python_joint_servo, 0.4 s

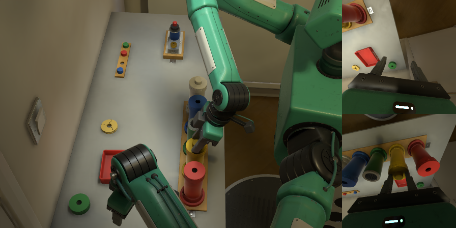R joints 114 -4 -96 118 -92 80 -67, 357 135 163, 35 6 -93, -18 98 0, 35. L joints 120 79 -105 121 98 -91 28, 474 399 210, 17 -4 -99, 25 97 0, 71. Torso joints 543. Camera 267 815 1085, 15 -63 -76, -97 -24 1
right.servo_j([1.987, -0.072, -1.668, 2.066, -1.606, 1.400, -1.166])
right.gripper.move(0.035)
left.servo_j([2.103, 1.373, -1.824, 2.113, 1.714, -1.595, 0.484])
left.gripper.move(0.071)
torso.move(0.543)

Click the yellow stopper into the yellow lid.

right.servo_j([2.018, 0.040, -1.645, 2.075, -1.554, 1.412, -1.266])
left.servo_j([2.104, 1.370, -1.823, 2.112, 1.716, -1.597, 0.486])
torso.move(0.542)
